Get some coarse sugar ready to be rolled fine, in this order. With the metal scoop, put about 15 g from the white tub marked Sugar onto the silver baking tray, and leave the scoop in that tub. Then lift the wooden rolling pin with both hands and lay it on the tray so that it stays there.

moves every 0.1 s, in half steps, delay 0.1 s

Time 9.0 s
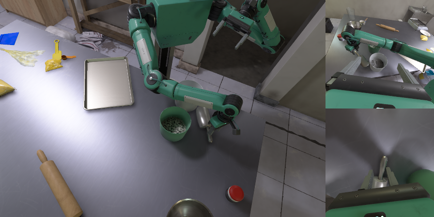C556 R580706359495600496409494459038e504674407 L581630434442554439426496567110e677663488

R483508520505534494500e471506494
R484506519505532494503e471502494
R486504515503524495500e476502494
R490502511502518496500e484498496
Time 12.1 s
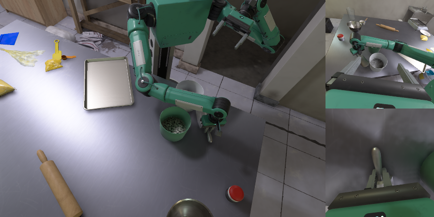C556 R577717365500600500401500487016e496679406 L581630435442554439426496567110e677664488

R501458480500500500500
R499426470499500502500
R500404469496500504500
R497394474494500508500
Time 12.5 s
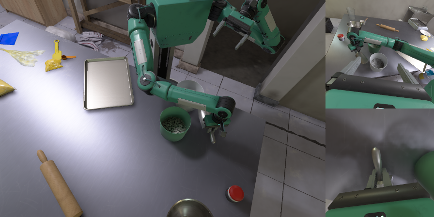C556 R578703358499600499401498487016e500669404 L581630434442554439426496567110e677663488

R492396480493500510500e521408490
R473400477489500512500e497394487
R449408472487502516500e480392490 Le498504499
R428422470486500518500e466400492
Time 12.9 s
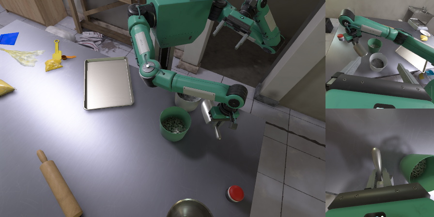C556 R573682353488599491402487488016e499648402 L581630434442554439426496567110e677663488

R413438467486500520500e452412498
R402452468485500521500e445430499
R398462471485500521500e444444501
R396470472485500521500e440454503
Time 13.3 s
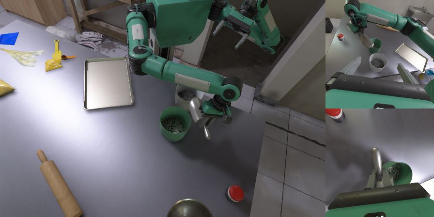C556 R552671345473594479405471490016e485631401 L581630434442554439426496567110e677663488

R395476473485500521500e441460506
R391480476484500523500e440462508
R391482481484500523500e436470510
R391488485484500523500e437486509
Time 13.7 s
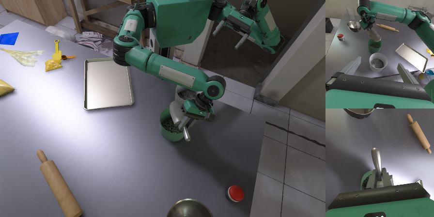C556 R529667339458585467411454495016e470622403 L581630434442554439426496567110e677663488

R390494487483500525500
R391498490483500525500
R394500493483500525500
R394504493481500524500
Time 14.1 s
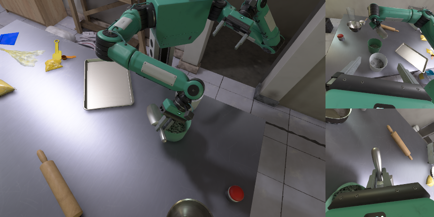C556 R505667336444570456421438502016e454621406 L581630434442554439426496567110e677664488

R393508495481500524500
R394512498483500525500
R395516498482502527500
R397522499480502526500e451512518
